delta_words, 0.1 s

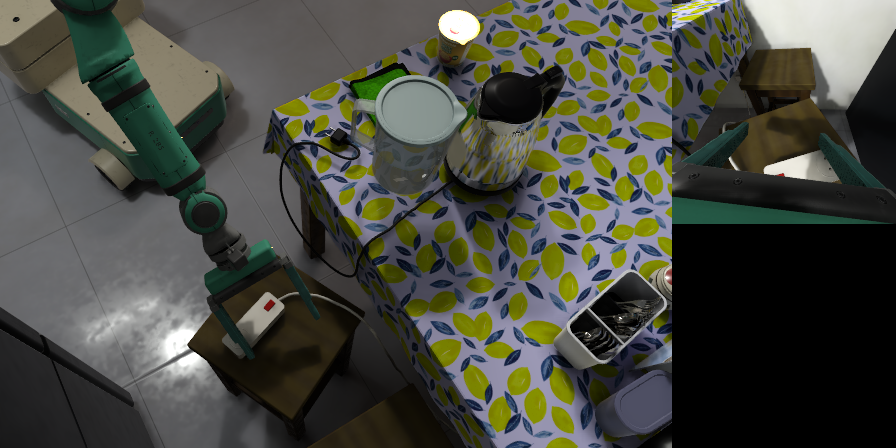R -74 1105 311, 47 67 -58, -86 18 -49, 128. Camera 1622, 2 90 43, 100 -2 0

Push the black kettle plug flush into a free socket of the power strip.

R left 3 down 1 away 4 ccw 1
